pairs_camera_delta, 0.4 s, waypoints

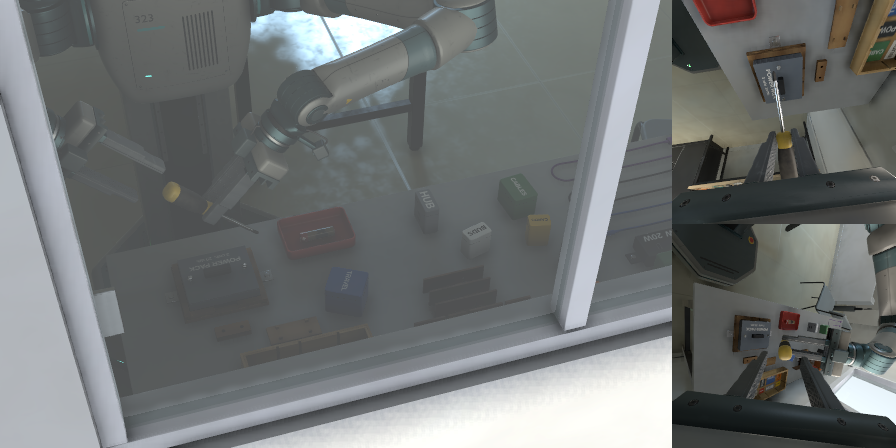R -306 -71 1735, 69 36 63, 67 -65 -36, 60. L -211 -25 1820, -63 67 40, 28 67 -68, 26. Base. Camera 1446, -1 -71 -70

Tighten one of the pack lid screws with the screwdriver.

R: position x=+73 y=+35 z=+66 rotation rx=+0.2 ry=-0.4 rz=-0.2 | L: position x=+0 y=+0 z=+0 grip=-26 | base forward=+0 left=+0 turn_left=+0.0
